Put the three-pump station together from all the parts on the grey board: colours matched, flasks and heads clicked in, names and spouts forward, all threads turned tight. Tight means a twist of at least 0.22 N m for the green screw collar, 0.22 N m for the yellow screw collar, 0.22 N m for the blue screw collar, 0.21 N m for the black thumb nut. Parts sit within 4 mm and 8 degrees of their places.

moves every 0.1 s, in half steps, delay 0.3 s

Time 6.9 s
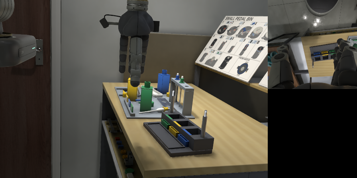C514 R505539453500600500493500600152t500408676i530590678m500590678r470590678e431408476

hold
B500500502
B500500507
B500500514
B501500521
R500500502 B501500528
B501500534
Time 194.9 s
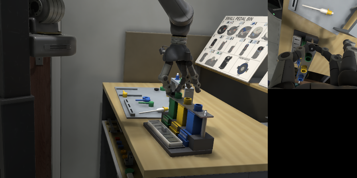C514 R546566520500600500589500546020t500476675i530606671m500519677r470599675e476426523

R500500500500532500500t500521491m500470485r500498500
R500500500500528500500t500523490i500499500m500467483r500497501
R500500500500524500500i500497501
R502500500500520500500i500496502
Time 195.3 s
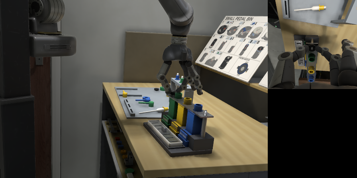C514 R546565520500600500598500522020t500476675i530603673m500519677r470597675e477426525

R502500500500514500500i500495502
hold
Ri500496502
hold
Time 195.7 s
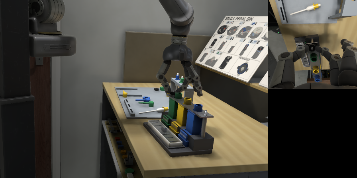C514 R546565520500600500600500508019t500476675i530599675m500519677r470595676e477426527

R500502500500504500500
R500502500500512500500
R500500500500522500500
R500500500500530500500
R500502500500530500500
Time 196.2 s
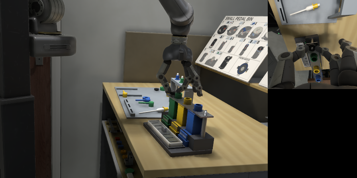C514 R546565520500600500600500505019t500476675i530595677m500519677r470595676e477426527

R500502500500520500500
hold
R501504496t500519493m500470486
Rt500515494i500502499m500476489r500502499
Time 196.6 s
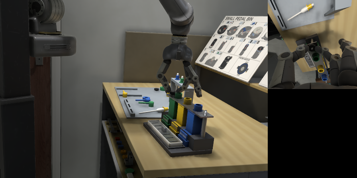C514 R546565520500600500599500488018t500477674i530595677m500519677r470595676e477426529

R495510495500502500500t500506498m500488495
R495510495t500498501i500501500m500497499r500501500
R495508495t500494502i500499501m500502500r500499501
Rt500492502i500498501m500504500
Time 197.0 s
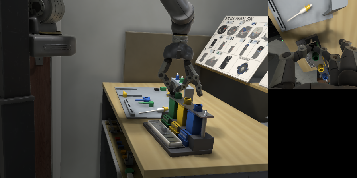C514 R547564520500600500599500487007t500483672i530596676m500513675r470596676e477425529

R497506495t500491502m500505500
R497504497t500490502m500506500
R496504499t500486503i500515492m500509502r500514492
Rt500484504i500521487m500509503r500521488
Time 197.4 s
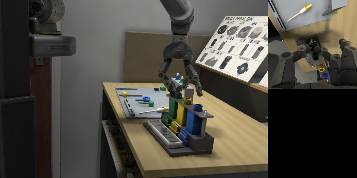C514 R546564520500600500599500486012t500481672i530595677m500517675r470595677e477425529

Ri500520487m500507503r500522486
Rt500498501i500514490m500504501r500515489
Rt500502500i500511492r500510492
R500496500t500502500i500507494m500503500r500506495
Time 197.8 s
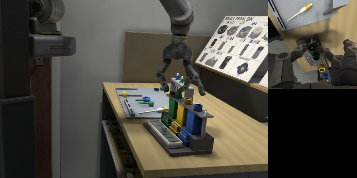C514 R546565520500600500599500486036t500466676i530613666m500526678r470614666e477425529

R500478500r500503497
R500460508i500502498
R499454541500502500500i500503497r500503497
R497458580500506500500m500501500
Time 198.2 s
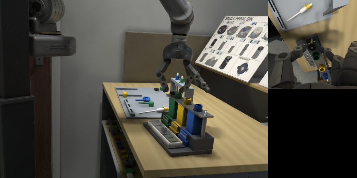C514 R546563520500600500599500486038t500467676i530621660m500529678r470623659e476424529

R497476609500508502500i500505496
R496494620500508502500i500503497e498494548
R496506622500508500500i500504496e504500548
R496510622500508500500i500502498e508502554
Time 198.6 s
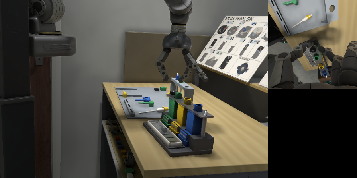C514 R545554535500600500598500483039t500467676i530621660m500530678r470622659e472420537

R497512626500508500500e512508555
R496512624500508500500
R496512622500508500500
R496512622500508500500
